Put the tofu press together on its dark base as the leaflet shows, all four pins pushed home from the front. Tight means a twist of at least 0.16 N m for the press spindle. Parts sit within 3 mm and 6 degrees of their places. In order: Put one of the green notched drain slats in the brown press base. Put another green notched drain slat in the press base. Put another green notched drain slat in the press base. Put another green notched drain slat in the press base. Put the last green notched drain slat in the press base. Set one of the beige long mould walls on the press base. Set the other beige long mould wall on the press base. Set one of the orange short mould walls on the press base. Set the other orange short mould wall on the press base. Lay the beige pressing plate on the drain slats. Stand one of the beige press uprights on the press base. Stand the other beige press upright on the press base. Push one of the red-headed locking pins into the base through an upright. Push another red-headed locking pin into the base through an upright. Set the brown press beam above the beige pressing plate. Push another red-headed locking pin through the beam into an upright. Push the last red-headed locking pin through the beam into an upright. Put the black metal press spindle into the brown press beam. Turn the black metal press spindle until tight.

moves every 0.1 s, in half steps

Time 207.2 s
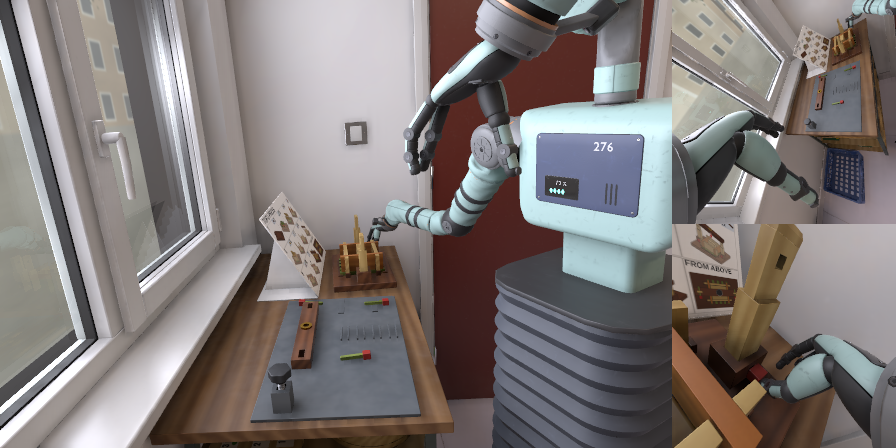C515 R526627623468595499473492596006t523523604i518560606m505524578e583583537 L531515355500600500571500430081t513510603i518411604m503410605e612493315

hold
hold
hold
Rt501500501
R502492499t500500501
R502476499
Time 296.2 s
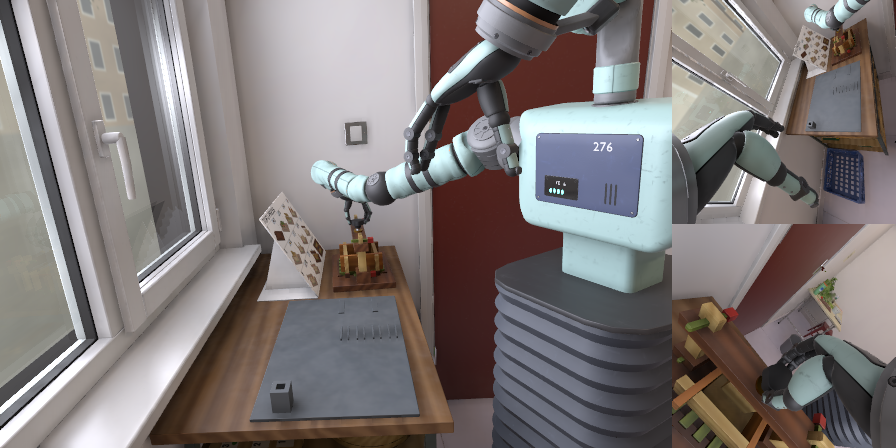C515 R512592589500600500599500512036t513514605i518562605m503563605e529552522 L532515355500600500571500430081t513510603i518411604m503410605e612493315

Rt500499500i500501500m500501500e495494497
R503498498500492500500t500499500i500501500m500501500
R504498499500454500500t500498500i500502500m500502500
R503496500500414500500t500498500i500502500m500503500
R502496499500396500500t500496500i500505500m500505500
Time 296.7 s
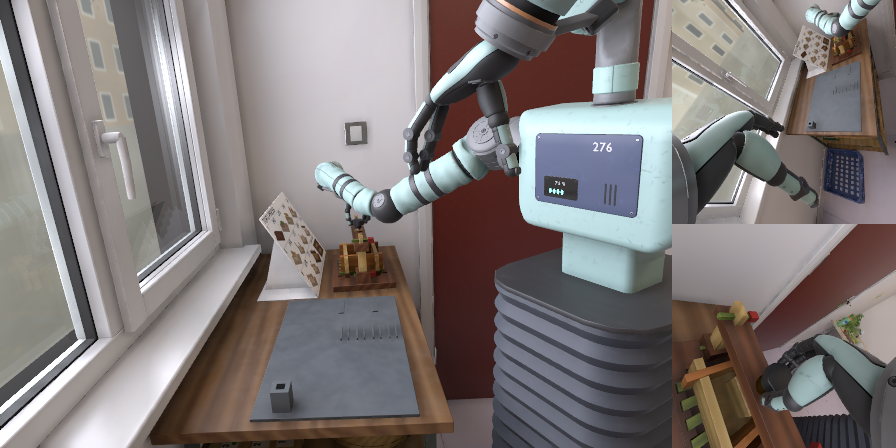C515 R512592589500600500584500554042t513511605i518565605m503566605e532563516 L531515355500600500571500430081t513510603i518411604m503410605e612493315

R503496498500390500500t500497500
R503496498500390500500t500499500e588586504
R502498499498390501500
R503498500498390501500
R503496500500392500500e591534540
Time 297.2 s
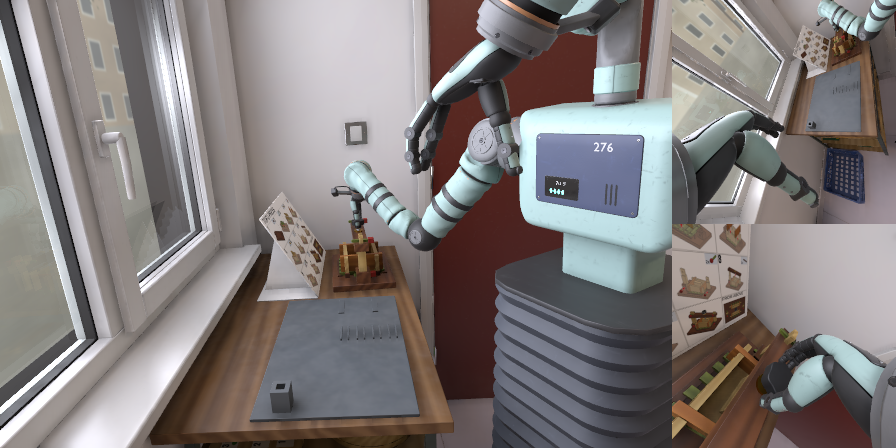C515 R512592588500600501494499600047t513510605i518569605m503569605e555585517 L532515355500600500571500430081t513510603i518411604m503410605e612493315

R503496500498392501500
R504496499498390501500e590504561
R506496501498392501500
R506496501498392501500
R504496502497392502500
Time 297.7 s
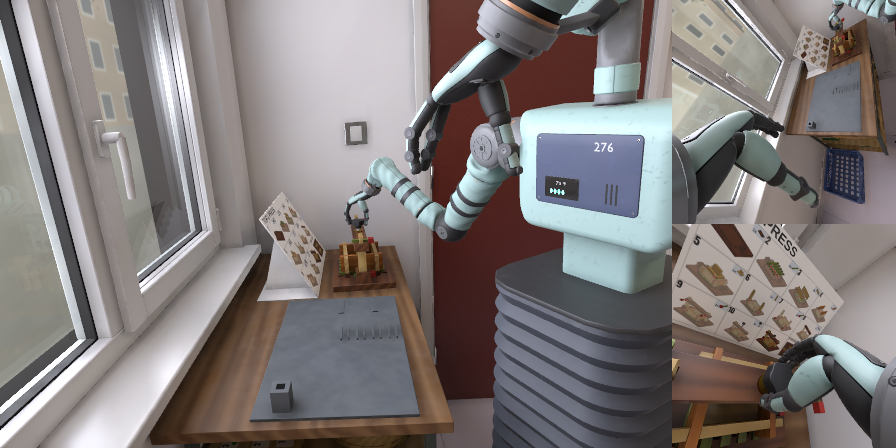C515 R513592587501600501410500544047t513510605i518569605m503569605e577585533 L532515355500600500571500430081t513510603i518411604m503410605e612494315

R504494505496392501500e514454560
R502494503498390501500
R504494502498390501500e480436555
R504494502498392501500
R503494500498392501500
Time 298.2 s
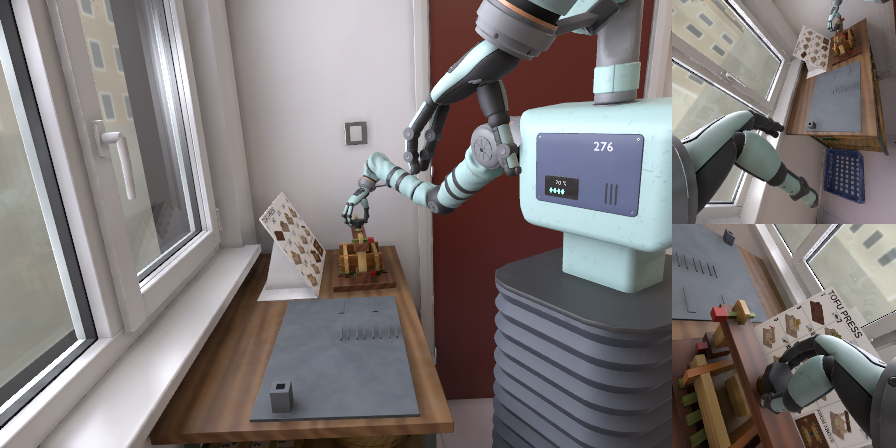C515 R513592588501600500418501443047t513510605i518569605m503569605e575569548 L531515355500600500571500430081t513510603i518411604m503410605e612493315

R503494500498392501500
R502492499498398501500e430392528
R504492499500440500500e457428514
R506494501500482500500
hold
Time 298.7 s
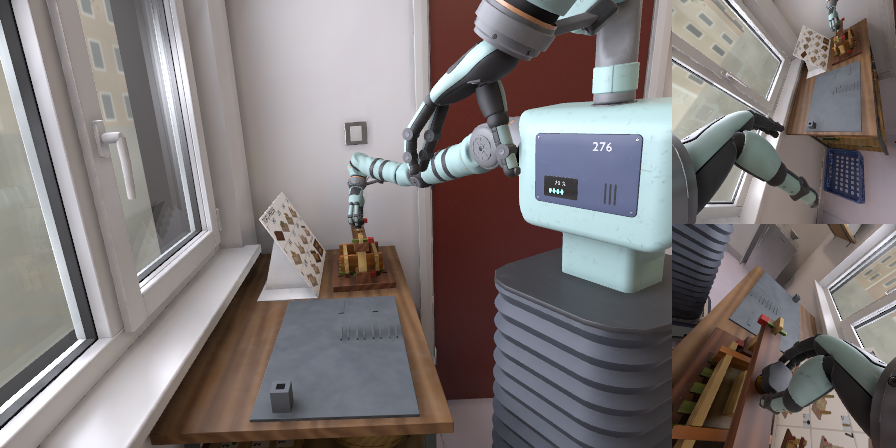C515 R513592588500600500464500407047t513510605i518569605m503569605e563549555 L531515355500600500571500430081t513510603i518411604m503410605e612493315

hold
Rt500503500i500497500m500497500
R502498499500502500500t500505500i500495500m500495500
Rt500505500m500495500
R503496498501502502500t500501500i500499500m500499500
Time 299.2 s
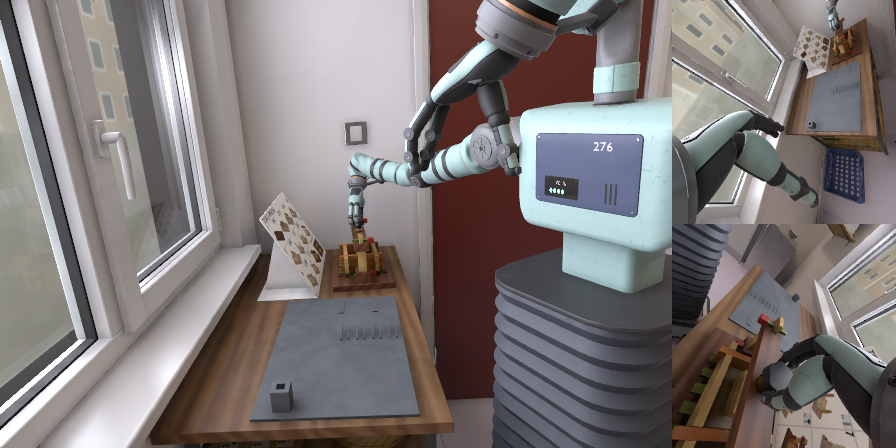C515 R513592588500600500463500407039t513514605i518565605m503565605e563549555 L531515355500600500571500430081t513510603i518411604m503410605e612493315

Rt500510498i499493499m500497499
R504496499500506500500t501524494i499485497m501493498
R503496498500530500500t503534488i499478494m501489497
R503496498500554500500t503529491i499481495
R503496498500572500500t504526492
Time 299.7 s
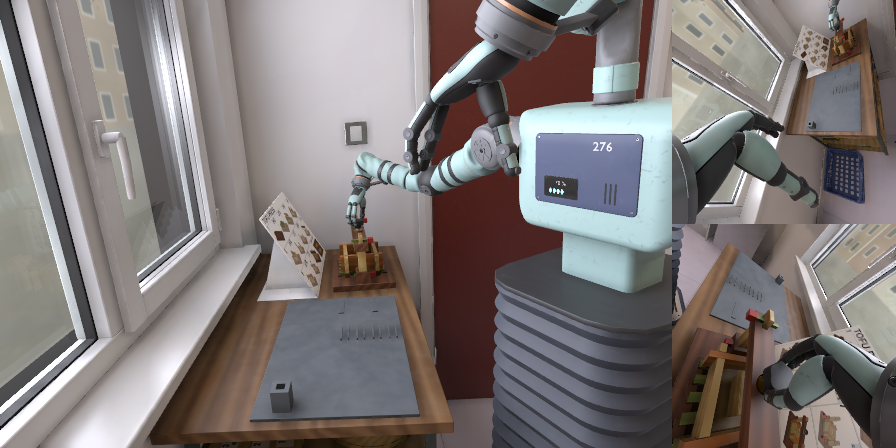C515 R513592588501600500437501422034t512517604i518563605m504564605e571556555 L531515355500600500571500430081t513510603i518411604m503410605e612493315

R503496498500584500500t503521495i499485497m500492499
R503498498500592500500t503516497i500489498m500494499e560570473
R502498499500600500500t502512498i500492499m500495499
R502498499501604502500t502509499i500494499m500496499e543560461
R502498499501604502500t502507499i499496499m500497499
